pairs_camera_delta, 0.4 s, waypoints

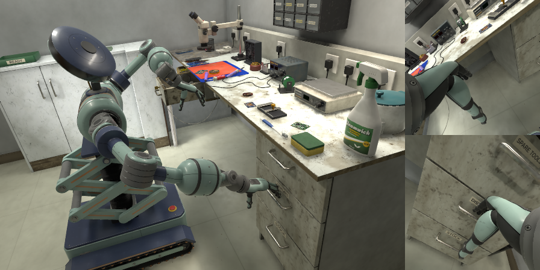R 237 253 1089, 33 78 53, 89 -44 10, 96, tips 15 -12 123, 21 106 124, 4 106 125, -13 107 122. L -53 -142 1357, 9 87 48, -95 23 -23, 96, tips 15 12 123, 21 -106 124, 4 -106 125, -13 -107 122. Camera 910, -9 -87 -48

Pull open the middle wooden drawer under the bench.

R: position x=+21 y=+23 z=+19 rotation rx=-1.0 ry=-1.5 rz=+2.7 thumb thumb_x=+0 thumb_y=+0 thumb_z=+0 index index_x=+0 index_y=+0 index_z=+0 ring ring_x=+0 ring_y=+0 ring_z=+0 | L: position x=+0 y=+0 z=+0
